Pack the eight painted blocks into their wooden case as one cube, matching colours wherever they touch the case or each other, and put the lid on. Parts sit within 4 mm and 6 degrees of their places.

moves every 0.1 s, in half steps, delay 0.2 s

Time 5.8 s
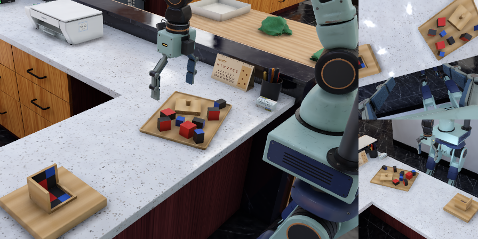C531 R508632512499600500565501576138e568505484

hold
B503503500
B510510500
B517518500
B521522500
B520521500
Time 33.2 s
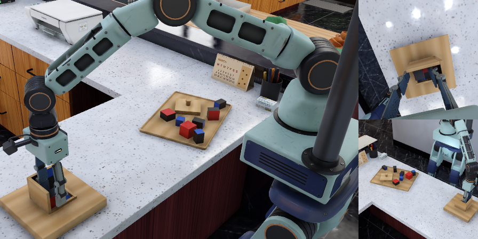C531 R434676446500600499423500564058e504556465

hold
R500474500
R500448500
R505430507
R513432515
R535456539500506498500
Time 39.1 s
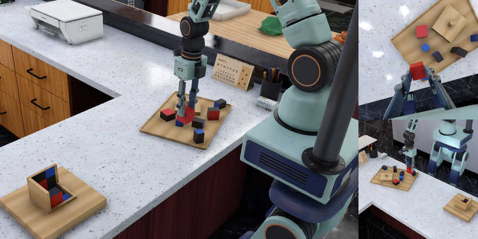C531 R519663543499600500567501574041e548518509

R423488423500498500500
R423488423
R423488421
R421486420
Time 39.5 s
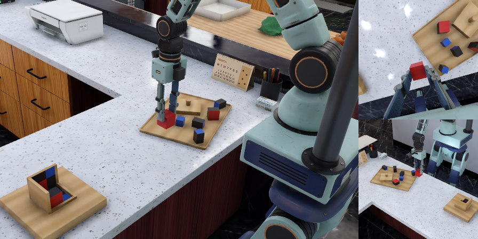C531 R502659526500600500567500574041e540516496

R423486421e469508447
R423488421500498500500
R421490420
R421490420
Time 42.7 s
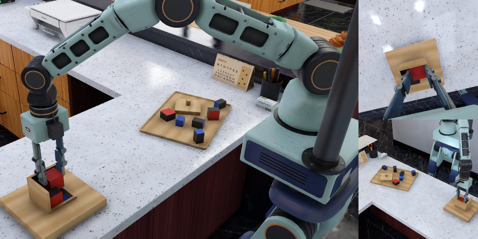C531 R432670457500600498565501576041e505553459

R500512500
hold
hold
R500502502500500500510
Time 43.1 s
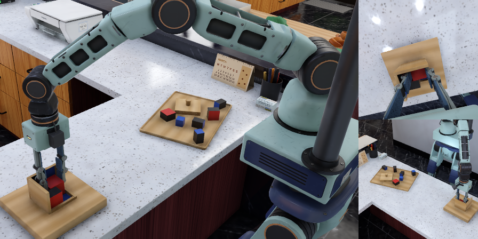C531 R432675457500600498565502576041e504556459

R500502502500500500505
hold
hold
R500500498
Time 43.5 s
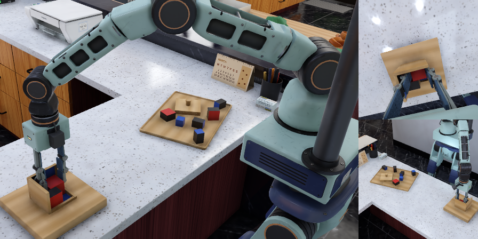C531 R432675457500600498565501576048e504556459

hold
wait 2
R500478500
R500452500
R504432504
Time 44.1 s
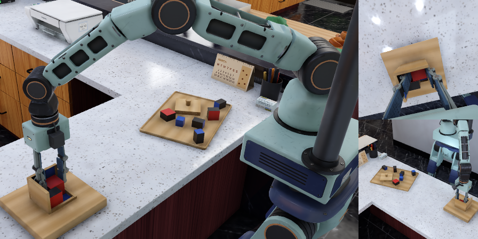C531 R432675457500600498565502576046e504556459

R513432513
R531454533
R553484555500502498500
R568502570500506498500
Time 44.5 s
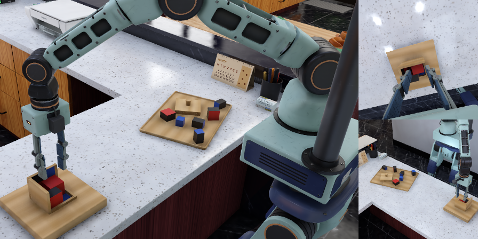C531 R433663458499600498565502576046e508547459

R571506575500510500500
R573506575500514500500
R573506575500516498500
R575506577500516498500
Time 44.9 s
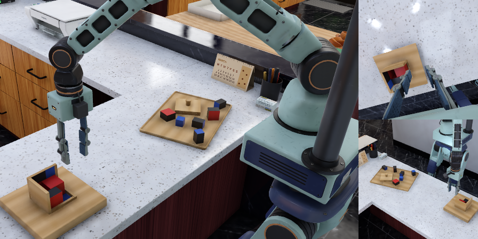C531 R446661472499600498568502573046e514536466

R573506577500516498500
R575506577500516498500
R573508575500516498500
R573508575500516500500
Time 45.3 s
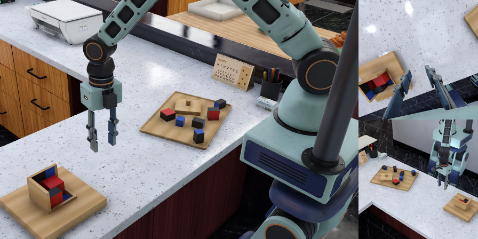C531 R462663489499600498576502565046e520528474

R573506575502516500500
R575506577502516498500
R573506577500516498500
R573506577500516500500
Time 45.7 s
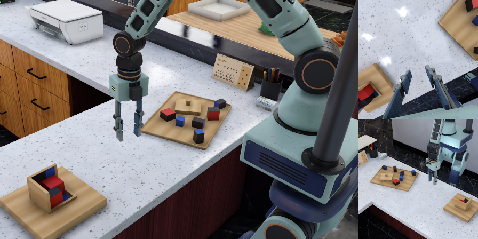C531 R479664506499600499584502555046e526524484

R575508577500516500500
R573508575500516498500
R575506577500516498500
R575506575502516500500
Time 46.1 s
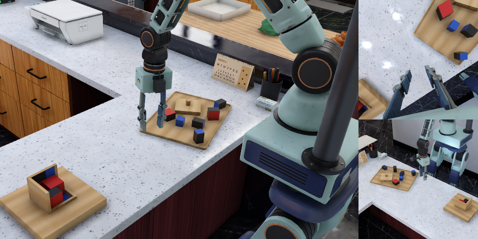C531 R495666522499600499590502544046e533522494

R573506575502516500500
R575508577500516498500
R573508577500516500500
R573506575502516500500
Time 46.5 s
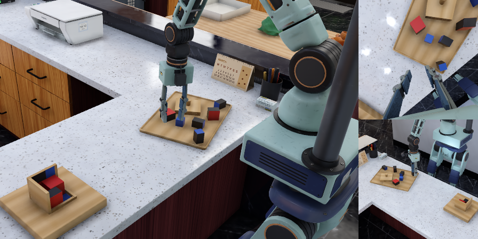C531 R511667539499600500594501533046e540522505

R573506575502516500500
R573508575500514498500
R573508575500512498500
R573506577502510500500
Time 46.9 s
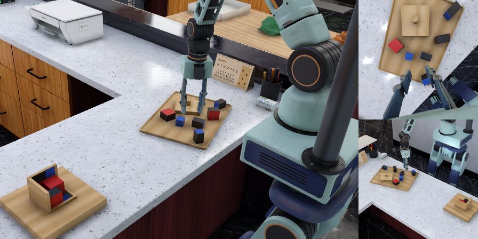C531 R527669556499600500598501521046e548524516

R570506573502508500500
R553504555
R537504536500502500500
R518500518
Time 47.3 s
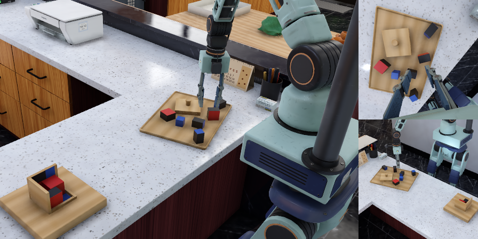C531 R543670573499600500599501513046e556527526

hold
hold
hold
R498516502500498498512
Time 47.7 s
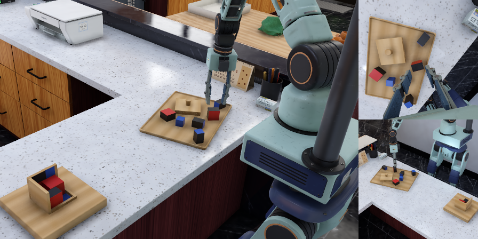C531 R548671578499600500599501512046e560529529

R498532502
R498540502500498500500
R500538500
R500530500
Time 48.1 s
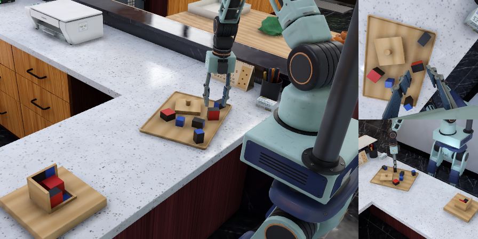C531 R548674578500600500599500513057e558531530

R500520500
R500508500
hold
hold
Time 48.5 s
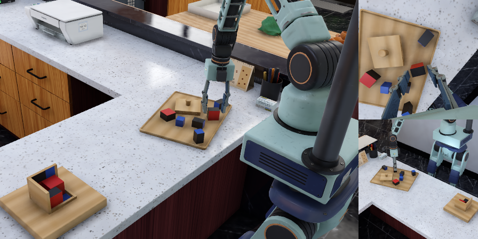C531 R548681578499600500599501514058e558536533

R500500500500500500474
hold
hold
hold
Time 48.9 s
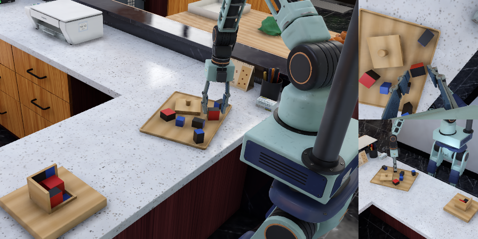C531 R548681578499600500599501514054e558536534

hold
hold
R500488500
R500466500
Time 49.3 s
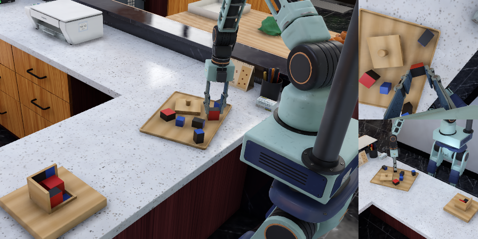C531 R548681578499600500599501514041e558536534

R496438496
R489418489
R473424469500496500500
R451450445500488500500
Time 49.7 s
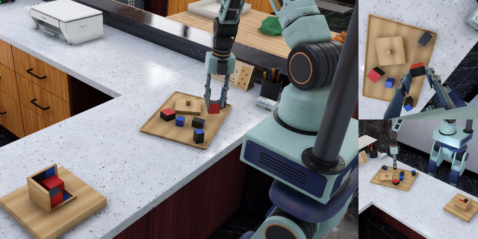C531 R547671577499600501599501514041e559531530

R438474432500480498500
R436486430498472498500
R440490434498464500500
R447492441498462500500
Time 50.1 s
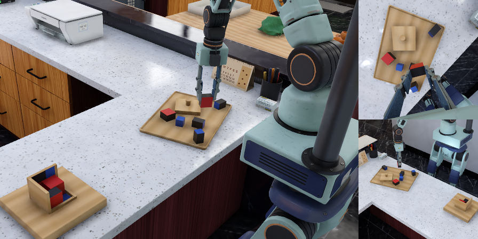C531 R536661565499600501597500525041e556521518

R451494445498464500500
R449494445500464502500
R449492445500464502500
R451492445498462500500
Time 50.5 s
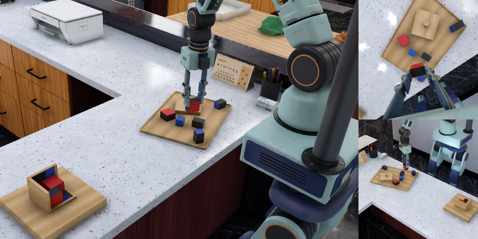C531 R525659552500600500586500551041e552518511

R451492445498462500500
R451492445500464500500
R451492445500462500500
R449494443500462500500
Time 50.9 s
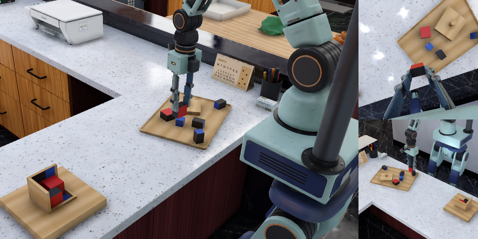C531 R514658540499600500569500573041e549516505

R449494445500464502500
R451492447498464502500
R451492447498464500500
R451494445500464500500e478502472
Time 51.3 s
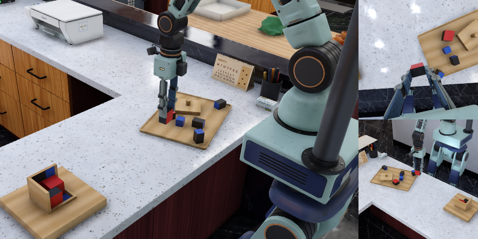C531 R503656528499600500545500589041e546515500

R451494445500464500500
R451492445500462500500
R451494445500462500500
R451496445500464502500
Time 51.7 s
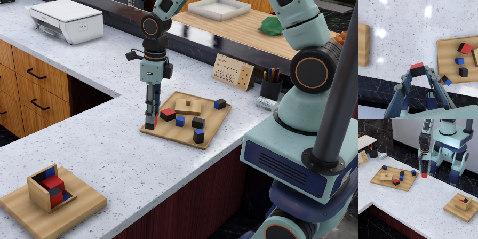C531 R492655516500600500519500598041e542515495

R451496443500464502500
R449496445500462500500
R449498445500462500500
R449498445498462500500
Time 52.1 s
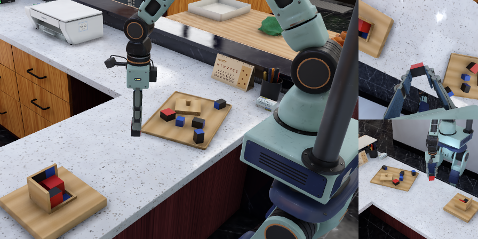C531 R482654504499600500490500600041e538516491

R451498445498464502500
R451500445500464502500
R449500445500464502500
R449500443500462500500
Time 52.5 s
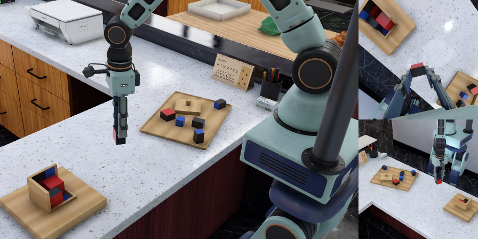C531 R471653491500600499463501593041e532520488

R449502443500462500500
R447502441500464500500
R442502436500466502500
R434502428500472502500
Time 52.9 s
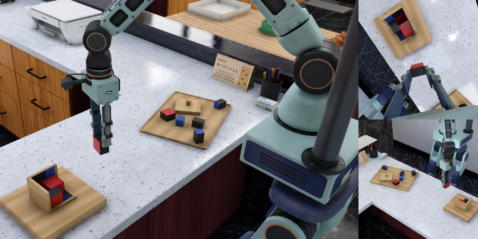C531 R459653479500600499438501578041e526525485

R440502432500480502500
R454502450500490502500
R474500472500496502500
R489500489
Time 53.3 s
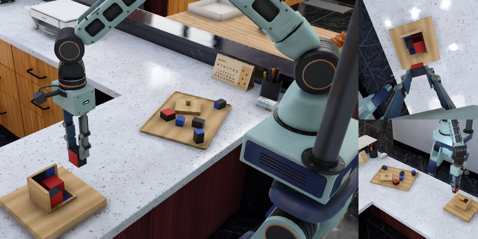C531 R448654466500600499425500566041e518533479

hold
hold
hold
R500516498500500498500
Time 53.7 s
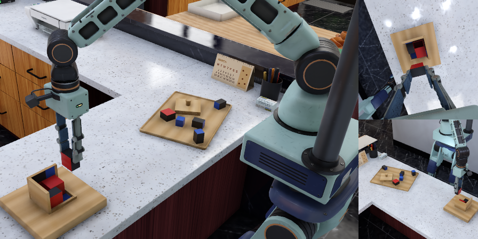C531 R444654462499600499423500564041e516535477

R500532498
R498550496
R497554494
R493548489
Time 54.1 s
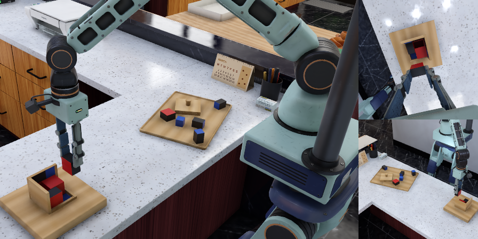C531 R444659462500600499423501564041e514537477

R487538485
R484528482
R484522480502500500500
R484514480
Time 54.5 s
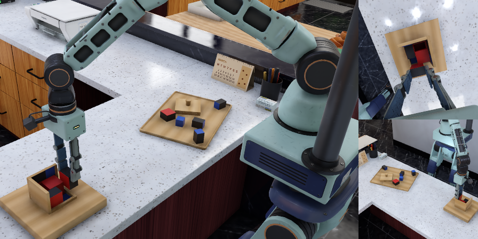C531 R442669459501600499423501564041e510544476

R488510483
R491508489
R495506493
R498508498
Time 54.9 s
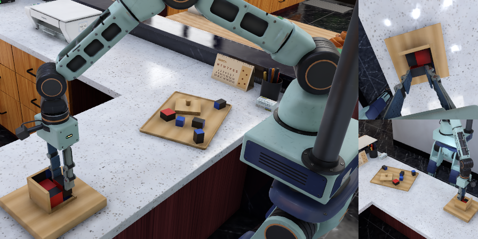C531 R439672455501600500423500564041e507549472

R500512500
R500514500
R500512502
hold
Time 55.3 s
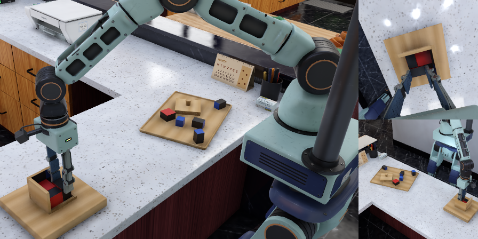C531 R438674454500600500423500564041e506551472

hold
R500504500500500500510
R500504500500500500505
hold
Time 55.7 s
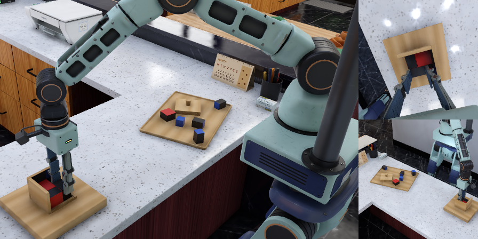C531 R438675455500600500423500564041e506552472

hold
R500498500
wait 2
R500476500
R502450502
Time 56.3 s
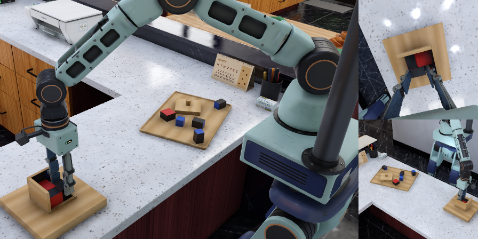C531 R438675455500600500423500564046e506552472

R507432507
R517434514
R537460534500502500500
R561490554500504498500
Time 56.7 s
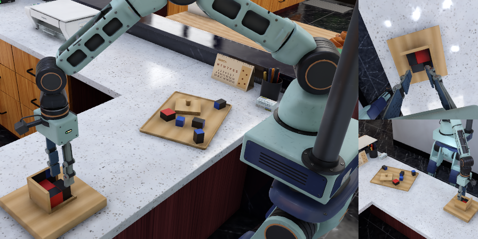C531 R439666455500600500423500564046e509546473

R576506569500508498500
R580508572500512500500
R582508572500514500500
R584510574500514498500
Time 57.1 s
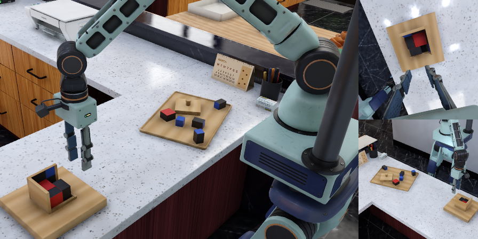C531 R451661466500600500425500567046e516534479

R582510572498514498500
R582510574500514498500
R582508574500514500500
R582510572500514500500
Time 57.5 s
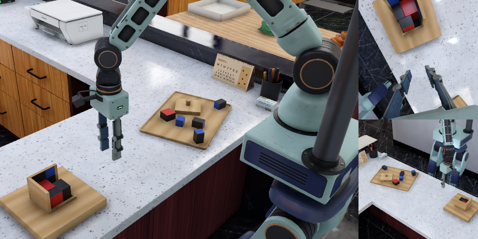C531 R469664482499600500433500574046e525526487

R582510572500514498500
R584510574500514498500
R582508574500514500500
R584510574500514498500
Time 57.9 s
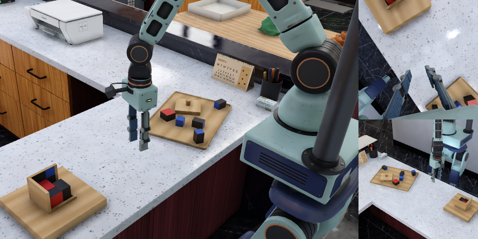C531 R487666498499600500442500581046e534521495

R582510574500514498500
R582510574500514500500
R584508574500514500500
R582508572500514498500
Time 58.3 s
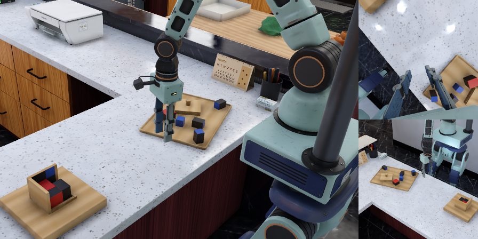C531 R504668514499600500450500587046e542519504

R582510572500512498500
R578510567500508500500
R561508554502506500500
R541504538
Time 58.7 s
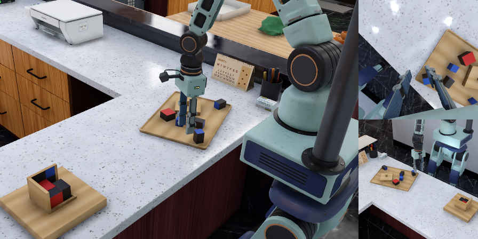C531 R522670530499600499459500591046e553519514

R520502518
R505500507
hold
hold
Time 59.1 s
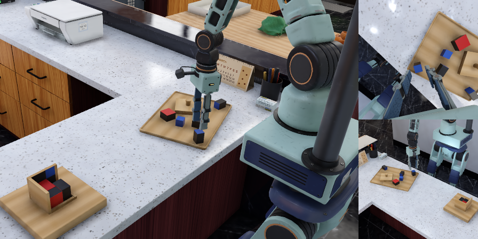C531 R532671539499600500462500592046e560520519

R500512498500500500497
R502522496500500500497
R502528498
R500528498
